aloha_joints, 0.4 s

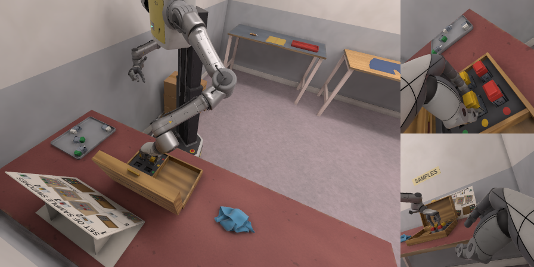R joints -31 31 -23 125 107 -39 -38, 245 -55 163, -13 92 -37, 87 28 41, 21, tips 14 25 134, 16 76 136, 7 47 80, -11 44 71. L joints -7 68 -17 90 105 -50 -72, 406 548 73, 0 -1 -100, -56 83 -1, 15, tips 15 -28 134, 17 -71 136, 7 -47 78, -11 -44 70. Torso joints 917. Base. Camera 552 1110 847, -43 -56 -71, -85 52 10
[-0.124, 1.186, -0.289, 1.576, 1.829, -0.866, -1.261, 0.14, 0.015, -0.028, 0.134, 0.017, -0.071, 0.136, 0.007, -0.047, 0.078, -0.011, -0.044, 0.070, -0.534, 0.533, -0.394, 2.186, 1.863, -0.688, -0.666, 0.20, 0.014, 0.025, 0.134, 0.016, 0.076, 0.136, 0.007, 0.047, 0.080, -0.011, 0.044, 0.071, 0.917, 0.000, 0.000, 0.000]

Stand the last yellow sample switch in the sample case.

[-0.121, 1.178, -0.292, 1.566, 1.827, -0.868, -1.268, 0.15, 0.015, -0.027, 0.134, 0.017, -0.072, 0.136, 0.007, -0.047, 0.079, -0.011, -0.044, 0.070, -0.534, 0.533, -0.394, 2.186, 1.863, -0.688, -0.666, 0.20, 0.014, 0.025, 0.134, 0.016, 0.076, 0.136, 0.007, 0.047, 0.079, -0.011, 0.044, 0.070, 0.917, 0.000, 0.000, 0.000]
